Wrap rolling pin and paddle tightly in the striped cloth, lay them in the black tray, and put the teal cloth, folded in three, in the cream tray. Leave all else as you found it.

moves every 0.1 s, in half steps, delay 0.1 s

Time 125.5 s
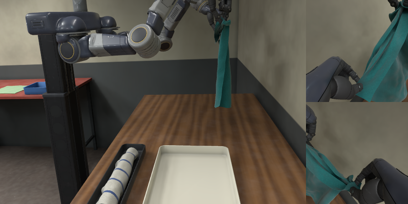C516 R568509536523597505595477520000t518539623i516555624m507545562r490543556l478542551e491524495 L577523591520597488416523549000t516456624i516440625m507455563r490457556l478458551e512534654

R468606501502508487500e468610460 L468572505494490487500
R457598503502508489500 L458572506495492490500
R445590507502504494500 L444572509496496495500e460572532
R433580511 L431570510
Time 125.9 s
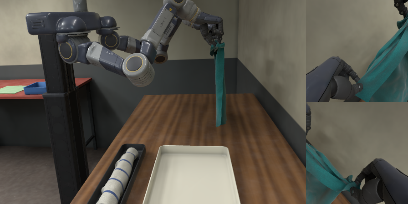C516 R561529536531595505594469515000t517539623i516555624m507545562r490543556l478542551e485542489 L570537592528595486415531543000t516456624i516440625m507455563r490457556l478458551e506549658

R419568514 L420562513
R412556514501500503500 L410556513501500503500
R408550514499500504500 L408554514502500504500
R406550516498500506500e461544491 L408554514502500504500
